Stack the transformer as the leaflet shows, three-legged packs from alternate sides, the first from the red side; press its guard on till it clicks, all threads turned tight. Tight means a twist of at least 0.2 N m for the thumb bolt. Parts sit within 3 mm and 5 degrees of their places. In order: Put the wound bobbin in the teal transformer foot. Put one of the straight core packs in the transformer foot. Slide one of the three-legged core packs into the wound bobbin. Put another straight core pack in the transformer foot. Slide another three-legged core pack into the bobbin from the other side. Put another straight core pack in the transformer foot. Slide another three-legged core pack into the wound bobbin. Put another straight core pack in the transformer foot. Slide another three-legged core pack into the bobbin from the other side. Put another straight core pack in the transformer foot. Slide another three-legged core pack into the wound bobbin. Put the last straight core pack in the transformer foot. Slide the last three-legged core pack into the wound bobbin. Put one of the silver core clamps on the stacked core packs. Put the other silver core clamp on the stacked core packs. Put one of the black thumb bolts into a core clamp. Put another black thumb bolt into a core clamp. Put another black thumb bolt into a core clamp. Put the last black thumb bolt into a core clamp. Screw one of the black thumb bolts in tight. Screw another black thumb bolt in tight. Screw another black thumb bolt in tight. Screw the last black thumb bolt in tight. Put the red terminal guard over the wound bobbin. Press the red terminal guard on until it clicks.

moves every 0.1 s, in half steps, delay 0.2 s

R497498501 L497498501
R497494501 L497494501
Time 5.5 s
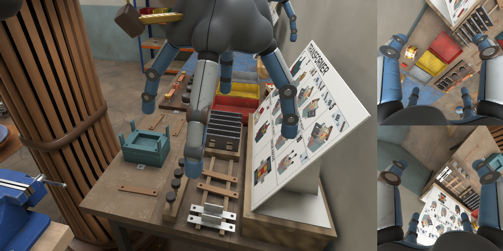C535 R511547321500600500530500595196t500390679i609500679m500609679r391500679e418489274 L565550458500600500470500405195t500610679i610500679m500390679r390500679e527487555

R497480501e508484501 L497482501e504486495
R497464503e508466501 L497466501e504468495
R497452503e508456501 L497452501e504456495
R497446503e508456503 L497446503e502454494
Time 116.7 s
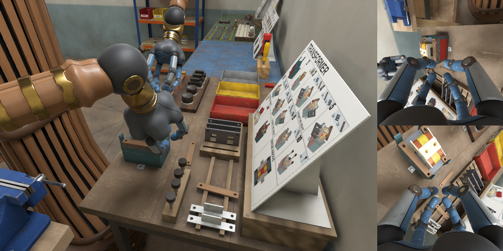C535 R489596373515587546598493480021t500480679i520500679m500520679r480500679e387540290 L476590437483571431443550566035t500527679i528500679m500472679r473500679e495462554

R552508533492532516500
R554508534492532516500
R555508532491532514500e586484534
R554508534491532514500
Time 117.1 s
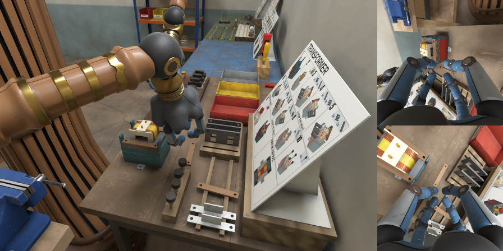C535 R499598380513591539592504460021t500480679i520500679m500520679r480500679e401539294 L476590437483571431443550566035t500527679i528500679m500472679r473500679e494463554

R554506534491532514500
R552506533491532514500
R552506533490532511500
R553508531490532511500
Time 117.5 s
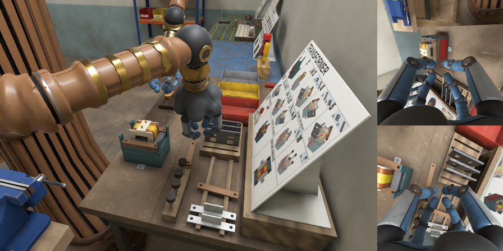C535 R512600387510595529578511439021t500480679i520500679m500520679r480500679e419536302 L476590437483571431443550566035t500527679i528500679m500472679r473500679e494463554

R553508531490530511500e573482557
R549506530490528509500e567480557
R534504523493522508500e549486547
R521502514496514505500
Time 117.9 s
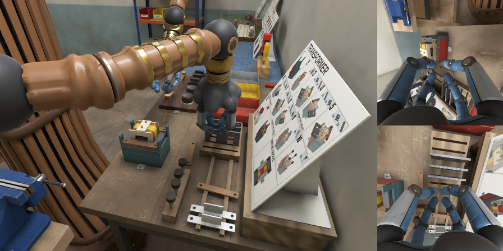C535 R525603394505598519558513419021t500480679i520500679m500520679r480500679e438532318 L476590437483571431443550566035t500527679i528500679m500472679r473500679e494463554

R509500505498508499500
R500498500
hold
hold
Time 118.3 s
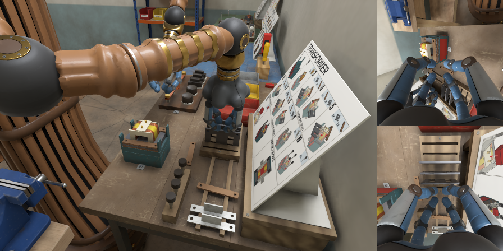C535 R529603396504599517551512415021t500480679i520500679m500520679r480500679e442531322 L476590437483570431443550566035t500527679i528500679m500472679r473500679e494463555

hold
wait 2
R497498497 L495500496
L494500494
R497498497
